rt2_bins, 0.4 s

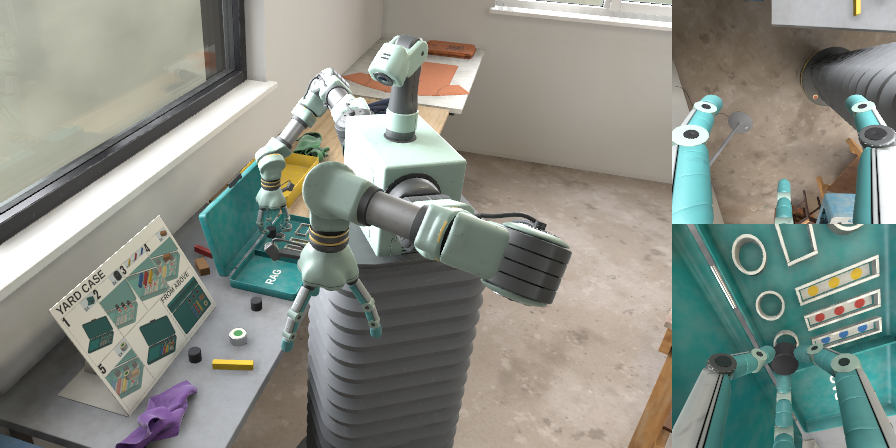R 213 -529 79, 0 0 -100, -12 99 0, 26, tips 0 -20 146, 18 11 146, -19 11 146. L 269 363 447, 0 0 -100, 0 -100 0, 142, tips 0 82 147, 71 -41 147, -71 -41 147. Base. Camera 470 1083 1079, -24 -82 -52, -97 26 4

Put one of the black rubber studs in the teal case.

0 129 129 124 128 128 128 234 128 128 128 128 128 128 128 128 128 128 128 128 128 128 128 0 128 128 128 128 128 128 128 128 128 128 128 128
